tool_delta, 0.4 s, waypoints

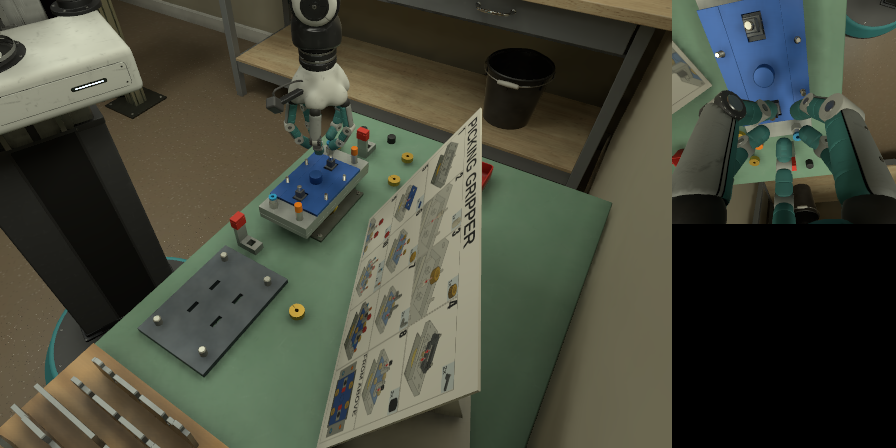R -36 511 688, -1 100 0, 12 1 99, 33, tips 0 -25 146, 22 -7 146, 14 20 146, -14 19 146, -22 -8 146. Base. Camera 636, -1 73 68, 100 2 0

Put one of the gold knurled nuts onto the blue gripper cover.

R493600520500499461494t500500500i501500501m500500501r499500501l499500501 B500500500
